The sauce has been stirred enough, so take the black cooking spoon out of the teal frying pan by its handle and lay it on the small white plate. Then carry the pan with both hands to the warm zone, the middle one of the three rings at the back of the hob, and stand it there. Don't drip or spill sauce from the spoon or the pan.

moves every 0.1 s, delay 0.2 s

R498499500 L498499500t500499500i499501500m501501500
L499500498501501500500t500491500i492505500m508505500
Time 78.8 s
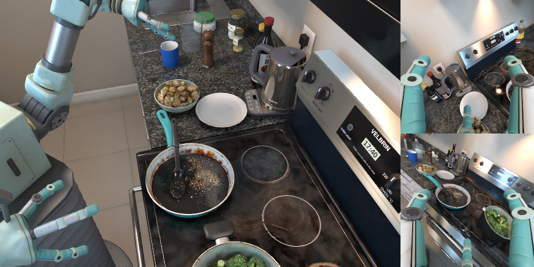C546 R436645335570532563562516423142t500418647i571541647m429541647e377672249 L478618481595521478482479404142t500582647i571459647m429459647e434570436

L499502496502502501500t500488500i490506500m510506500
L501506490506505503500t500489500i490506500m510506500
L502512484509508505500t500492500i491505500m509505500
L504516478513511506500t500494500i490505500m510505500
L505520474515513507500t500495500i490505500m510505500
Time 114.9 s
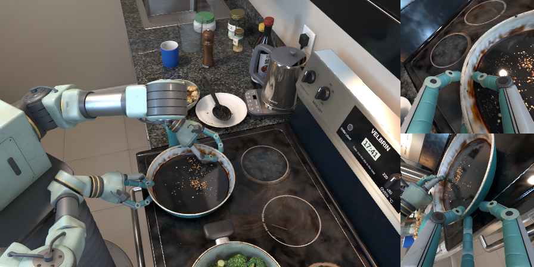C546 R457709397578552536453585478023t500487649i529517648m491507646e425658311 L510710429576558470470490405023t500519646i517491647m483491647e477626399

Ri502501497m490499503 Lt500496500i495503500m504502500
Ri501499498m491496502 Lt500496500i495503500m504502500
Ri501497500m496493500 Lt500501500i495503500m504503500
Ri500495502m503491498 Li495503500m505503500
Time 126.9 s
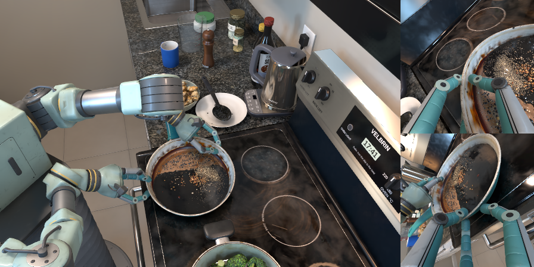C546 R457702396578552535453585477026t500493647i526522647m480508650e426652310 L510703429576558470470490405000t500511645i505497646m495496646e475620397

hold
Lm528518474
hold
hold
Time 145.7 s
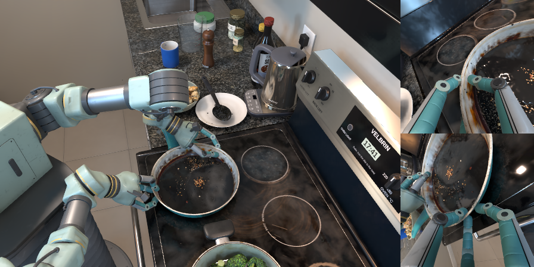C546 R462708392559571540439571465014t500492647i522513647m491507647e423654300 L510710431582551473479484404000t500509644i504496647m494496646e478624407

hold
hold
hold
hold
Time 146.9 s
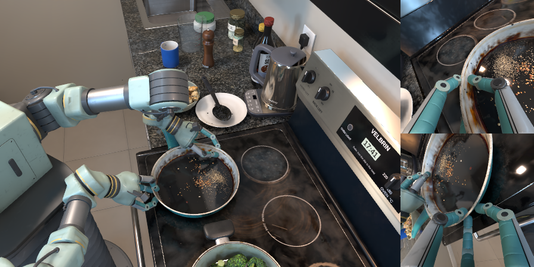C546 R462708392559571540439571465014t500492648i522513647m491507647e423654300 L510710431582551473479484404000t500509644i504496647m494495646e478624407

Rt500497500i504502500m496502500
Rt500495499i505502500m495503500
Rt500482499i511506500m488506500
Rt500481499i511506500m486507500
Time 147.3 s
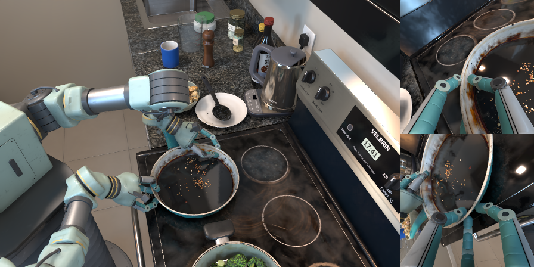C546 R462709392558571540439570464018t500490648i523514647m489508647e423655300 L510710431582551473479484404000t500509644i504496647m494496646e478624407

Ri507504500
Ri501501500
Ri497498500m497501500
Ri495497499
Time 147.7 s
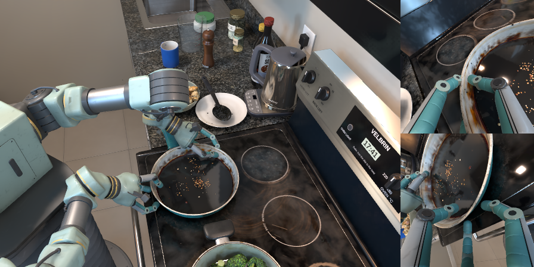C546 R462709393558571539439570464049t500471647i534520647m475515647e423655300 L510710431582551473479484404000t500509644i504496647m494496646e478624407

Ri494496499
R497499501500501502500i495497500
R497499503499502504500
R497499505499504506500i498499500
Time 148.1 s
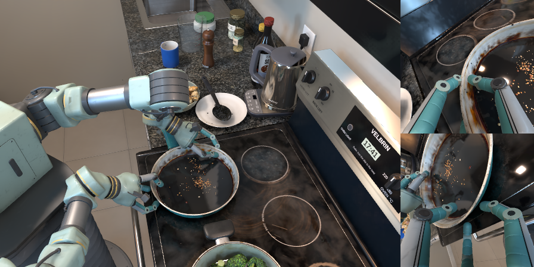C546 R462709393558571539439570464047t500470647i530517646m474515647e423655300 L510710431582551473479484404000t500509644i504496647m494496646e478624407

R497499506498505507500
R496499507498505508500
R496499508498505509500e504492517
R496499508498505509500
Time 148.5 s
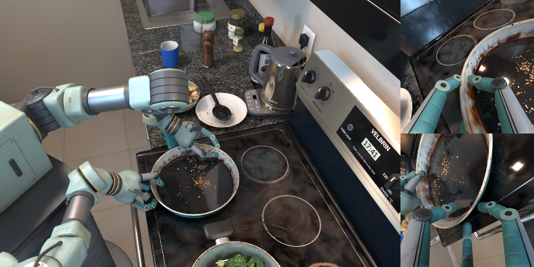C546 R461710394555576536432565466045t500470647i526515646m474515647e424651305 L510710431582551473479484404000t500509644i504496647m494496646e478624407

R496499508498505509500
R497499506498505507500
R497499505499504506500
hold
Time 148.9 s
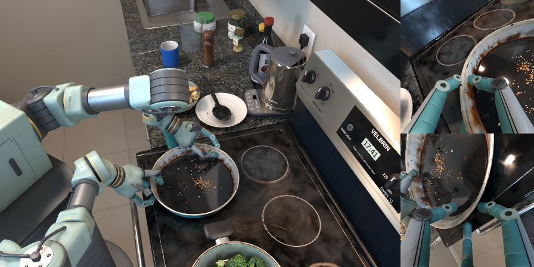C546 R460710397548582531424557469045t500470647i526515646m474515647e426648311 L510710431582551473479484404000t500509644i504496647m494496646e478624407

hold
hold
Rt500501500m502499499
R498498500t500505500i496498500m505497499
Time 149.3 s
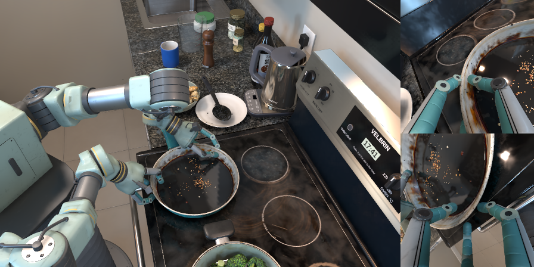C546 R460711398546584529420553471045t500470647i526515646m474515647e426647312 L510710431582551473479484404000t500509644i504496647m494496646e478624407

hold
Rt500505500i496498500m504497500
Rt500505500i496498500m504498500
Rt500505500i496498500m504498500
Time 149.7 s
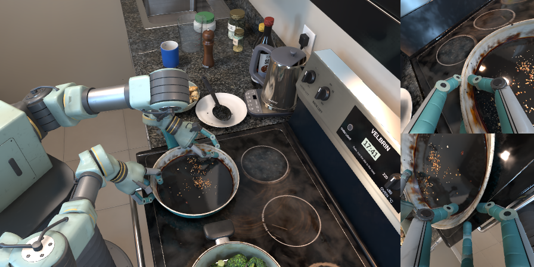C546 R460710398546584529421553471038t500473647i524514646m477513646e426647312 L510710431582551473479484404000t500509644i504496647m494496646e478624407

Rt500505500i496498500m504498500
Rt500505500i496498500m504497500
Rt500505500i496498500m504497500
Rt500505500i496497500m504497500
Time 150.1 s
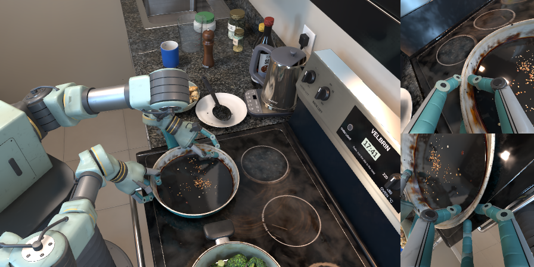C546 R460710398546584529421553471026t500480647i519511646m482511646e426647312 L510710431582551473479484404000t500509644i504496647m494496646e478624407

Rt500505500i496497500m504498500
Rt500505500i496497500m504498500
Rt500505500i496498500m504498500
Rt500499500i496498500m504498500
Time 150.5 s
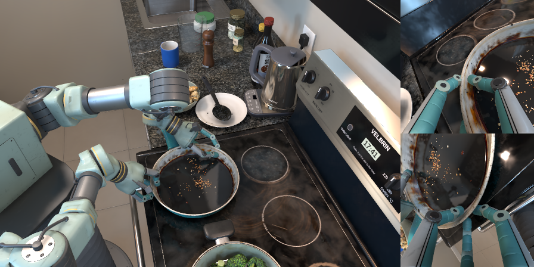C546 R460710398546584529421553471017t500485647i515509647m486508647e426647312 L510710431582551473479484404000t500509644i504496647m494496646e478624407

Ri496498500m504497500
Ri496497500m504497500
Ri495497500m505497500
Ri495497500m505498500
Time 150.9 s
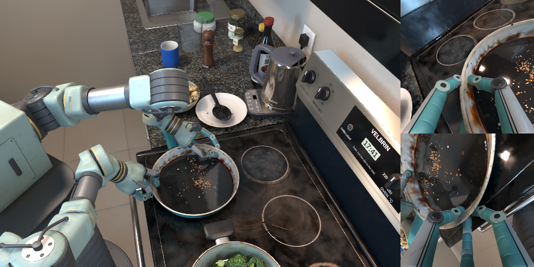C546 R460710398546584529421553471009t500485647i511506647m491505647e426647312 L510710431582551473479484404000t500509644i504496647m494496646e478624407

Ri495497500m504498500
Rt500507497i493495495m507496495
Rt500517492i481489486m519489486
Rt500525486i472484475m528484475
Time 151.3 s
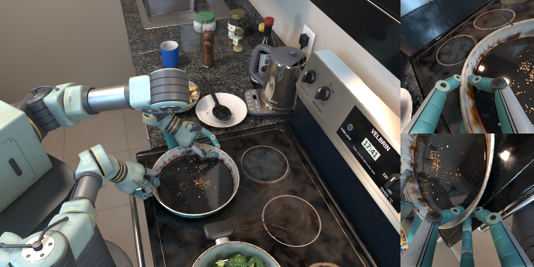C546 R460710398546584529421553471005t500485647i507505648m494503648e426647312 L510710431582551473479484404000t500509644i504496647m494496646e478624407

Rt500525484i471483473m530484473
Ri472483474
Ri472483475
Rt500524485
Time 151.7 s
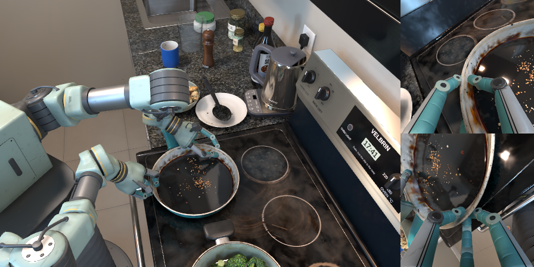C546 R460711398545584529420553471000t500488646i505504645m495502646e426647312 L510710431582551473479484404000t500509644i504496647m494496646e478624407

hold
hold
R498497499
R498496499 L498495500498499499500
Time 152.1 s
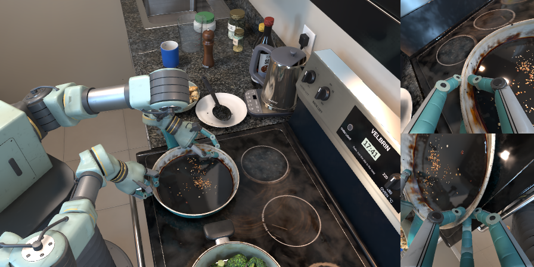C546 R460710398545584529420553471000t500488646i505504645m495502646e426647312 L510710431582551473479484404000t500509644i504496647m494496646e478624407

R498494499 L498494500497499498500
R498492499500500499500 L498492500
R498490500 L498491500498500498500
R498489500 L498489500
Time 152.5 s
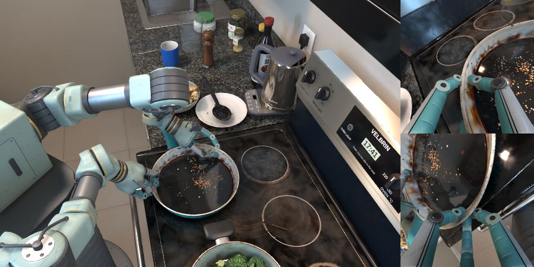C546 R460710398545584529420553471000t500488646i505504646m495502646e426647312 L510709431582550472479482404000t500510644i504497647m494496646e478623409

R498487499 L498488500
R498487499 L497488500
R497486499 L498490500
R497489499 L498492500
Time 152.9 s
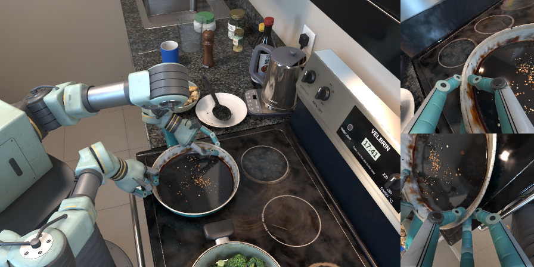C546 R460708398545585529420552470000t500488646i504504646m495502646e426644312 L510706431583549472479481404000t500509644i504497647m494496646e477621409

L498494500
R498495499
hold
hold
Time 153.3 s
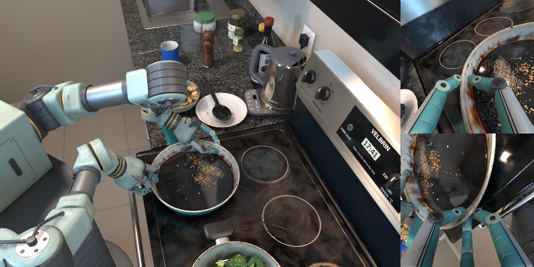C546 R460705398545585529420553470000t500488646i504504646m495503646e426643312 L510705431582549472479481404000t500509644i504497647m494496646e477619408

R499496499500501498500 L500497499
R502496499 L503497499499501498500
R507495500 L509496498
R513495500501502499500 L516496498500502499500
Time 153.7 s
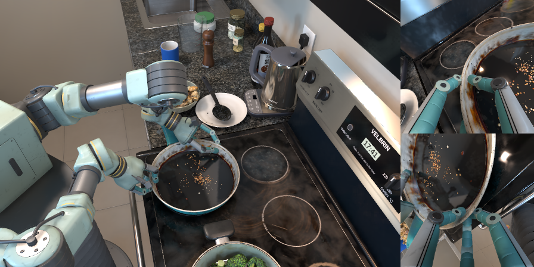C546 R460705398545584529420553471000t500488646i505504646m495503646e426642313 L510705431583549472479481404000t500509644i504496647m494496646e477619408

R520495500501502498500 L524495496500503499500
R526495500501503498500 L530495495500503499500
R532494500501504496500 L537495494500503499500
R537494499501505494500 L542495493500504499500
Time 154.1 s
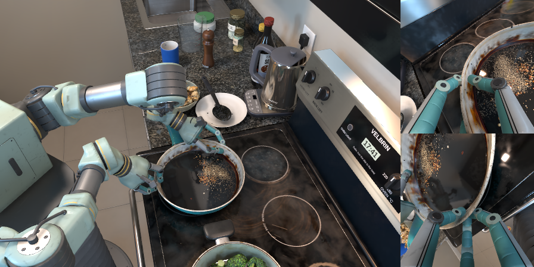C546 R465705398546584528420553472000t500488646i504504646m495503646e426643313 L515704430582549470477481405000t500509644i504496647m494496646e477620405

R540494498501505492500 L547494491500505499500
R542495497501505491500 L549494489500505499500
R542495495501505490500 L548494487500504499500
R540496494502505490500 L546495485500504499500
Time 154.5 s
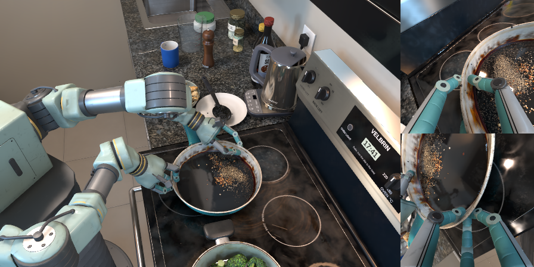C546 R480704398552581526422558477000t500488646i504504646m495503646e427646317 L532704427580549466471481406000t500509644i504496647m494496646e476623399

R538495492502505490500 L543495484500504499500
R536496490501505490500 L541495483500504499500
R534496488500505489500 L539496481500504499500
R533497487500504489500t500525484 L538497478500504499500
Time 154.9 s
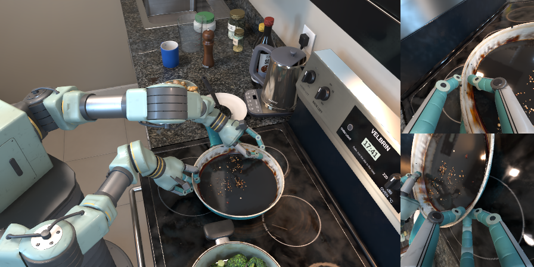C546 R495704396561576523426565482001t500487647i504505646m495503646e427650320 L549703422578549461466481408000t500509644i504496647m494496646e477629396

R531498484501504490500 L536497476500504499500
R530498482501504490500 L534497473500504499500
R529498479500505489500 L533498472499504499500
R528498478500505489500 L531499471499504499500
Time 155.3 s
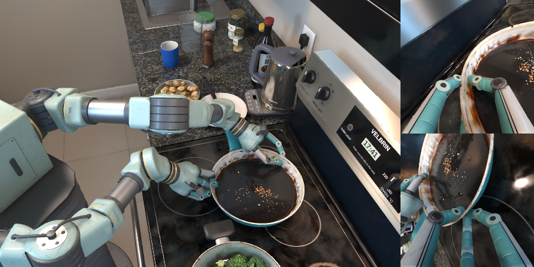C546 R507705391569569520432572485001t500487647i504505646m495503646e427654321 L563703414576549458462481410000t500509644i504496647m494496646e478635395

R526498479500504490500 L529499472499504499500
R523498481500504491500t500526483 L526499474500503499500
R520499483500503492500m530481473 L522500478500502499500
R516500485500503493500 L517501482500502500500i470518472
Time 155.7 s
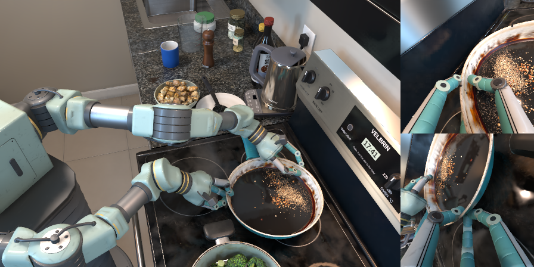C546 R517705384576563517438577488003t500486647i504506646m495504647e427656321 L573704405574549454457481412000t500509644i504497647m494496646e479640395

R512502487 L512504486
R508504489 L508506488
R504505492500501496500 L504508492501500500500
R501505494499501496500 L501507495502500500500
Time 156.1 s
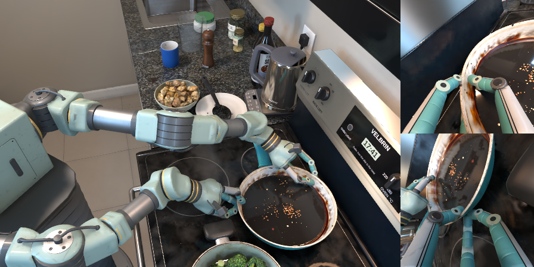C546 R524707379578560514440580490003t500486647i504507646m494505647e427659322 L581705398573549451455481413000t500509644i504497647m494496646e480646396

R499504497 L499505498503500500500
R498502499499500495500e499515504 L498503499
hold
R497498499
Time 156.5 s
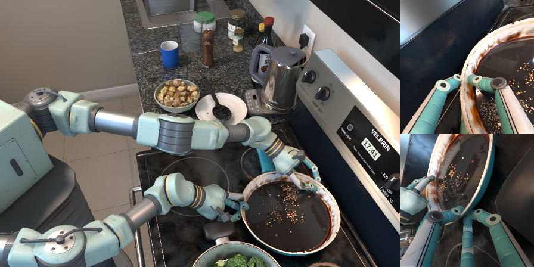C546 R526710377578561513440580489003t500486647i504507646m494505647e426661323 L583709395572550452454482413000t500510644i504496647m494496646e480650397

hold
hold
hold
R498498499500501497500t500522488i480485483m524485481 L498498500t500481488i471518473
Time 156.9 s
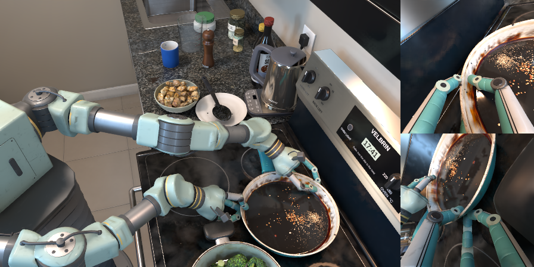C546 R526711377579560513441580488004t500485648i503506645m494504647e426663323 L583710395572550452454483413000t500510644i504497647m494496646e480651397

Rt500507497i493494495m509494495 L498498500500499500500t500488492i480512482m519512483
R498497499t500499500i501500500m500501500 L498497501t500503499i500501495m500501495
R497496500t500498500i502501500m499501500 L498495501t500514502i516492499m486493500
R496494501t500497500i503501500m497502500 L499492501500500500500t500516503i517491501m484492501
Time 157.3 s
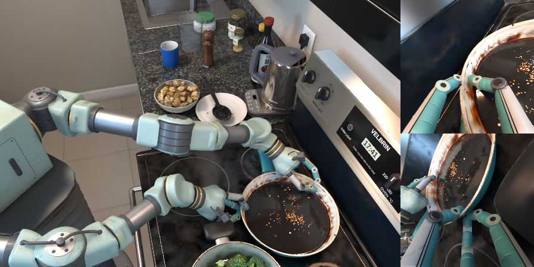C546 R526711377579560513441580489004t500484648i503506645m493504647e426663323 L583710395572550453454483413000t500510644i504497647m494496646e480652397

R494491502t500496499i503501499m497502499 L499489501t500514503i516492502m485493502
R493487504t500489498i514505500m488507499 L500486503t500505501m492496501
R492482506t500488499i517507501m485508500 L499481505i503499500
R490477509t500493499i516505501 L498475508
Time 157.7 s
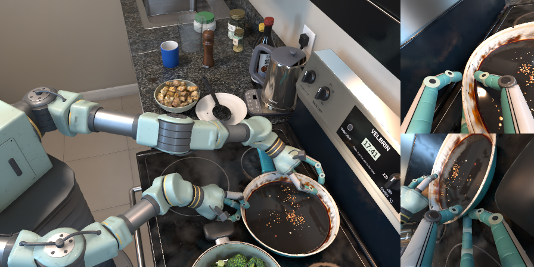C546 R525709377580558513443581489012t500480648i506508645m490506647e426662322 L583708396572551453455483412033t500526647i520488646m479488646e480650398

R488472511t500499500m493504500 L495470510t500499500
R481470510 L488467512
R474468506 L480467515m501500500
R464467501 L469466519
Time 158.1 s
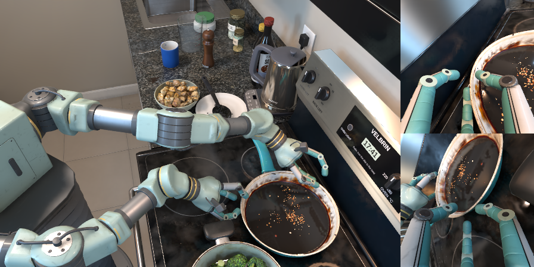C546 R522702380581558512443581489039t500471647i523514646m476514647e427657321 L583700399572551453455483412035t500526647i522488646m478487646e480643398

R456465497 L461465524e492457497
R450463495 L455463526
R448462495 L452463527
R447463495 L452463528
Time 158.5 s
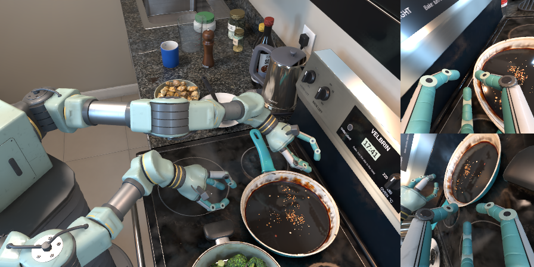C546 R510691381581558512443582489040t500472647i524514646m476514647e426650312 L573689406573550453455483412034t500525647i522488646m479487646e477628395

R449464495 L453464527
R454467496 L458467524
R460471496 L464472521
R470479497 L473479515
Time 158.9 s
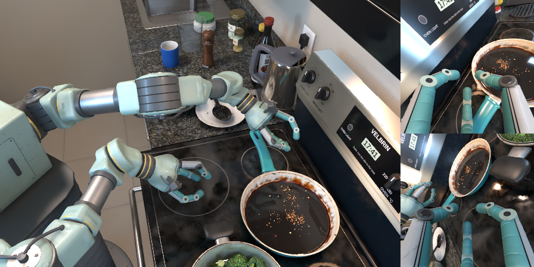C546 R495680380581558513443582489040t500472647i524514646m476514647e424642306 L559678415573550453455483412034t500525647i522488646m479487646e473616396

R480486498 L481486510
R489492499 L490492505
hold
hold
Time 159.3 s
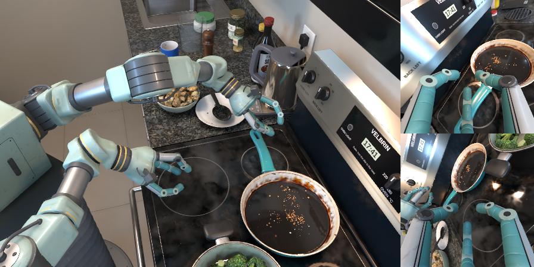C546 R484672379581558512443582489040t500472647i524514646m476514647e422633303 L549671421572550453455483412034t500525647i522488646m479487646e469607398

hold
hold
hold
hold
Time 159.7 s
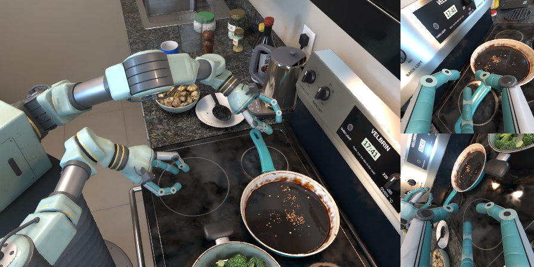C546 R483671379580558512443581489040t500472647i524514646m476514647e422632303 L549670421572551453455483412034t500525647i522488646m479487646e469606399

hold
hold
hold
hold
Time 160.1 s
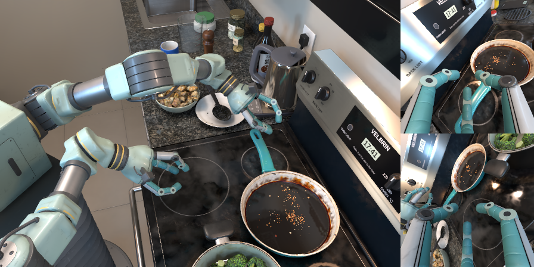C546 R483671379580558512443581489040t500472647i524514646m476514647e422632303 L549670421572551453455483412034t500525647i522488646m479487646e469606399

hold
hold
hold
hold
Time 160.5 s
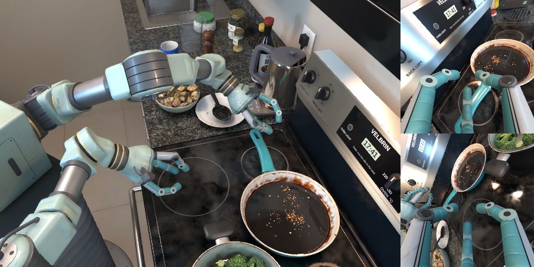C546 R483671379580558512443581489040t500472647i524514646m476514647e422632303 L549670421572551453455483412034t500525647i522488646m479487646e469606399

hold
hold
hold
hold
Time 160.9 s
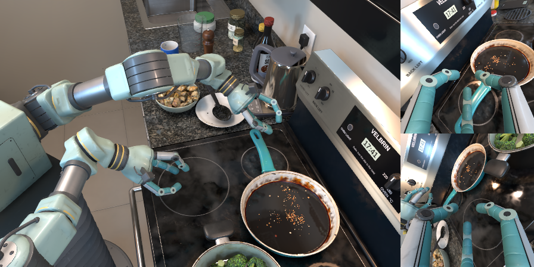C546 R483671379580558512443581489040t500472647i524514646m476514647e422632303 L549670421572551453455483412034t500525647i522488646m479487646e469606399

done
